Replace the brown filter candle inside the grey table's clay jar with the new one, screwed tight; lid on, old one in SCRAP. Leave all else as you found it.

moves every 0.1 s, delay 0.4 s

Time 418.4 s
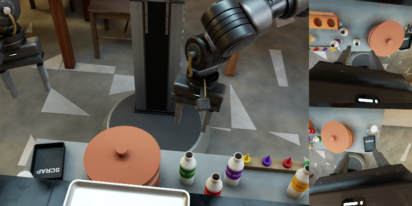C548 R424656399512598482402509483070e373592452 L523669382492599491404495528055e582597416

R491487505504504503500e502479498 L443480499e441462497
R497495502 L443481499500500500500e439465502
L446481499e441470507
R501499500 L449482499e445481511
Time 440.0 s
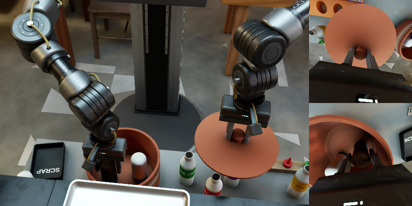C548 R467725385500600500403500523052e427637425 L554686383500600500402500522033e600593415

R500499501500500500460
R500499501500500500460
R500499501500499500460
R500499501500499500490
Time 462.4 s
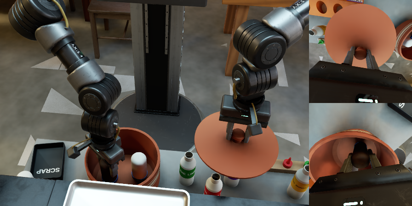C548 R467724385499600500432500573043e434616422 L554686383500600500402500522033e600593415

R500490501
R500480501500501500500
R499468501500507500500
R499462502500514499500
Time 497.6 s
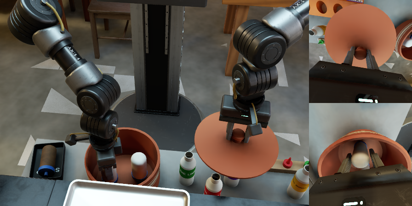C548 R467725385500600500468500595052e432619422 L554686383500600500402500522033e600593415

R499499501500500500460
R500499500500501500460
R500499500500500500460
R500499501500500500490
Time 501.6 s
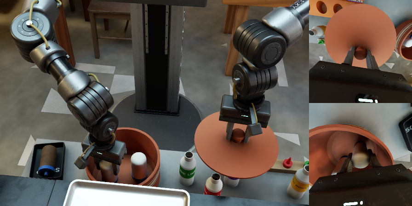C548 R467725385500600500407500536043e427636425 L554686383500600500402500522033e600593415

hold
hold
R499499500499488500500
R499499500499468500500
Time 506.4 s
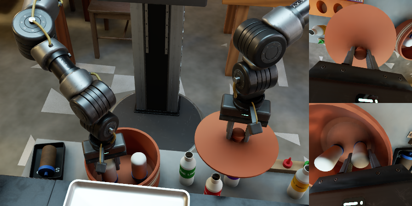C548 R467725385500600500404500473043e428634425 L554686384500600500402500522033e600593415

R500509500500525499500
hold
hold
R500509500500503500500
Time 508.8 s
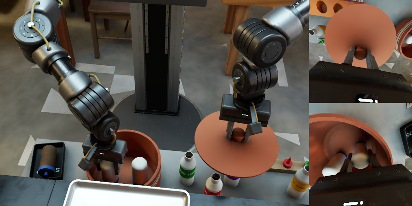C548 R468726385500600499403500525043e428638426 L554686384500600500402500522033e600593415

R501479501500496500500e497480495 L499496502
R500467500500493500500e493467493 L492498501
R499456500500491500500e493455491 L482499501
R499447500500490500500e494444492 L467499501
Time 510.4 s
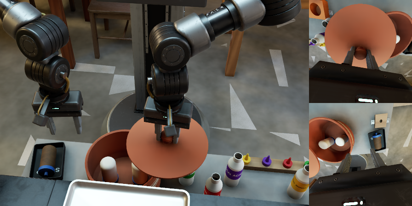C548 R440688392500600499400500498057e400597430 L507689385500600500402500522033e561597408

R452500511 L469525498e462520510
R463499509 L486527497e478520506
R475499506 L496519497
R488499503 L502509498
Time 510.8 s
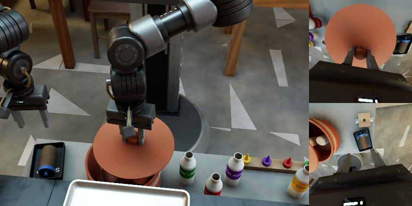C548 R418688397501600499400501498057e382597439 L484691386500600500402500522033e539600411

L503502500
R500499501
hold
hold
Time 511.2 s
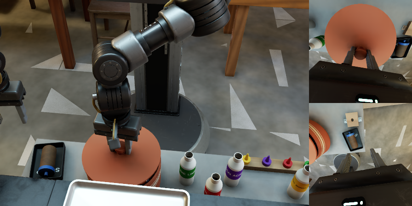C548 R404688401501600499400501498057e372596448 L478702385500600500402500522033e528608414

hold
hold
hold
R501500500
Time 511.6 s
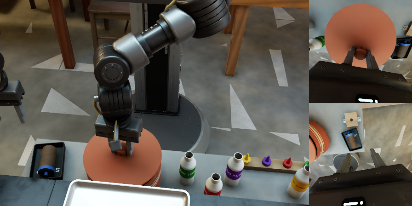C548 R404688401500600499400500498057e371597448 L479702385500600500402500522033e528609414

hold
hold
hold
L501502500
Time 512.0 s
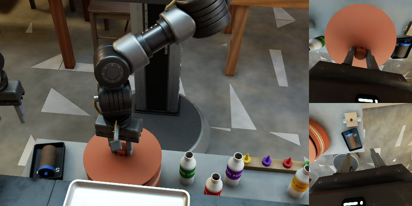C548 R404688401500600499400500498057e371596448 L479702385500600500402500522033e528609414

L501507500
L501510501e500512500
L500508501e500512500
L500503500
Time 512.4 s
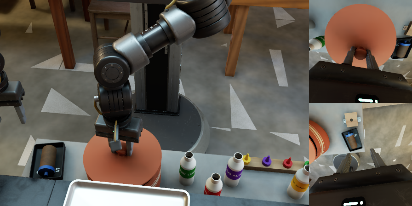C548 R404688400500600499400500498057e371597448 L479702385500600500402500522033e528609414

hold
L500499501
hold
hold
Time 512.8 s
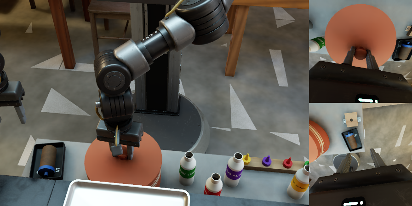C548 R404688400500600499400500498057e371597448 L479707385500600500402500522033e528614414

L500501500500500500522
L500500500
hold
L500498500
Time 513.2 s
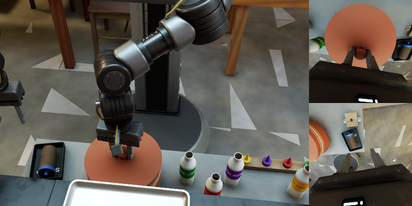C548 R404688401500600499400500498057e371597448 L479707385500600500402500522033e528614414

L500490500
L501480501
L506466502
L513458505
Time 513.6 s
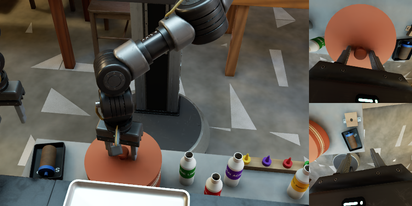C548 R404688401500600499400500498057e371597448 L479707385500600500402500522055e528614414

L529462509
L545473514e554474489
R501499500 L553484516e558474492
L552489516e554478496
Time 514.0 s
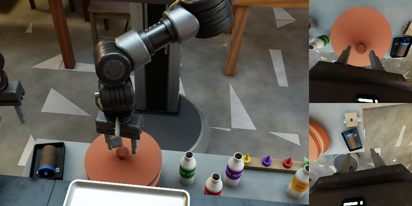C548 R404688401500600499400500498057e371597448 L480697385500600499402500522055e530609413

L542492514
L529496510
L515498505
hold
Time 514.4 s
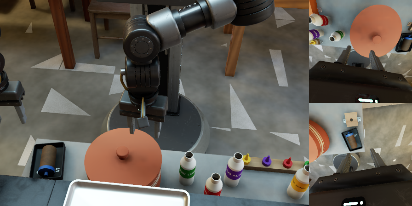C548 R404688401500600499400500498057e371597448 L497687390500600499402500522055e549598409

hold
hold
hold
hold
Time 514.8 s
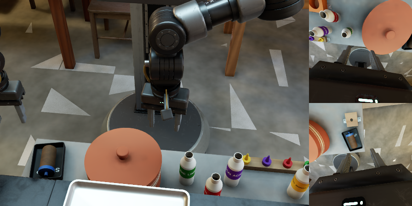C548 R404688401500600499400500498057e371597448 L508685393500600499402500522055e563594408

L500501500
hold
hold
L500500500
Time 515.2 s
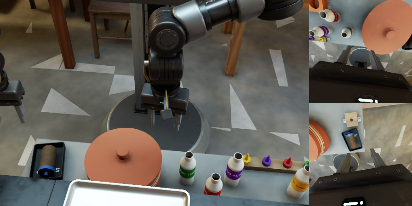C548 R404688401500600499400500498057e371597448 L508685393500600500402500522055e562594408

hold
hold
hold
hold
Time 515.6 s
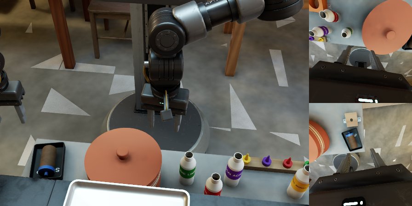C548 R404688401500600499400500498057e371597448 L508686393500600500402500522055e562595408

hold
hold
hold
hold
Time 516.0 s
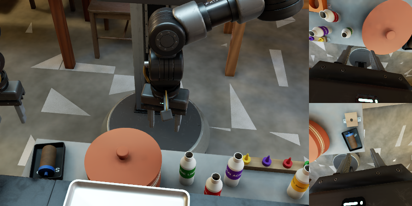C548 R404688401500600499400500498057e371597448 L508686393500600500402500522055e562595408

hold
hold
hold
hold
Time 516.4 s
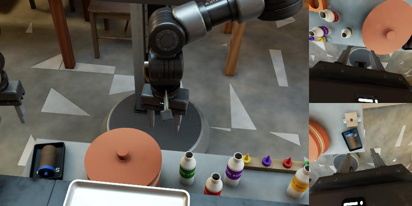C548 R404688401500600499400500498057e371597448 L508686393500600500402500522055e562595408

hold
hold
hold
hold
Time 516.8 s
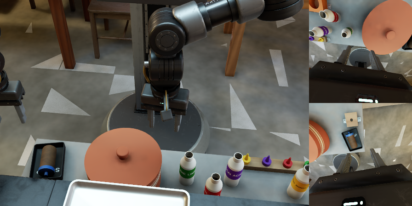C548 R404688401500600499400500498057e371597448 L508686393500600500402500522055e562595408

hold
hold
hold
hold
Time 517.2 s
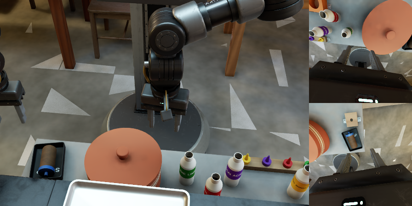C548 R404688401500600499400500498057e371597448 L508686393500600500402500522055e562595408

done
